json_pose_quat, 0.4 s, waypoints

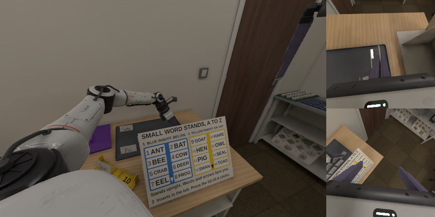R 562 35 521, 40 6 -91, 14 -99 0, 128. L 597 457 87, 39 -35 -85, -40 -90 18, 2. Base. Camera 130 68 587, 57 66 -50, 75 -66 0
{"right": {"position": [0.562, 0.035, 0.521], "rotation": [0.015, -0.976, -0.068, -0.208], "gripper": 0.128}, "left": {"position": [0.597, 0.457, 0.087], "rotation": [0.140, 0.946, -0.178, 0.231], "gripper": 0.002}, "base": [0.000, 0.000, 0.000]}

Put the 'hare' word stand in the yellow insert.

{"left": {"position": [0.486, 0.534, 0.175], "rotation": [0.174, 0.928, -0.273, 0.186], "gripper": 0.000}}
